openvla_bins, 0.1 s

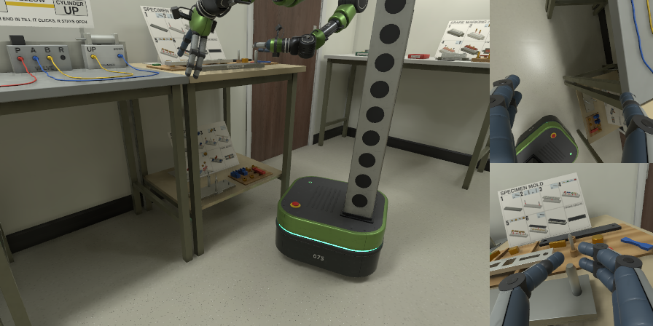R 61 -531 1359, -64 -24 73, 76 -12 63, 18, tips 0 -18 145, 12 17 146, -12 17 146. L -168 -294 858, -43 77 48, -37 -63 69, 126, tips 0 75 145, 12 -74 147, -12 -74 147. Base. Camera 974, 1 -92 -39

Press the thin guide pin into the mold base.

129 126 131 100 129 136 41 128 128 128 128 128 128 128 128 128 128 128 128 128 128 128 255 128 128 128 128 128 128 128 128 128 128 128 128
